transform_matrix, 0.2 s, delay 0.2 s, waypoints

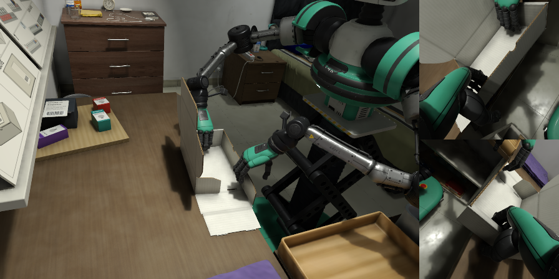R 475 -127 780, 3 -8 -100, 0 100 -8, 30, tips 15 24 124, 21 69 125, 4 69 125, -12 70 121, -28 72 109. L 396 118 818, -13 2 -99, -89 43 13, 58, tips 15 -11 124, 21 -84 126, 4 -83 126, -12 -83 121, -28 -85 109. Base. Camera 823 692 1402, -34 -75 -56, -93 34 11
right matrix: -1.000 -0.001 0.026 0.475 -0.003 0.997 -0.080 -0.127 -0.026 -0.080 -0.996 0.780; gripper: 0.030; thumb: 0.015 0.024 0.124; index: 0.021 0.069 0.125; middle: 0.004 0.069 0.125; ring: -0.012 0.070 0.121; little: -0.028 0.072 0.109
left matrix: -0.430 -0.893 -0.131 0.396 -0.902 0.431 0.019 0.118 0.040 0.126 -0.991 0.818; gripper: 0.058; thumb: 0.015 -0.011 0.124; index: 0.021 -0.084 0.126; middle: 0.004 -0.083 0.126; ring: -0.012 -0.083 0.121; little: -0.028 -0.085 0.109
base: 0.000 0.000 0.000

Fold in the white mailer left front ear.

right matrix: -1.000 0.002 0.028 0.476 -0.001 0.996 -0.092 -0.130 -0.028 -0.092 -0.995 0.773; gripper: 0.032; index: 0.020 0.072 0.127; middle: 0.004 0.070 0.125; ring: -0.012 0.069 0.121
left matrix: -0.382 -0.914 -0.133 0.381 -0.923 0.384 0.012 0.119 0.040 0.127 -0.991 0.813; gripper: 0.056; thumb: 0.014 -0.011 0.124; index: 0.021 -0.083 0.126
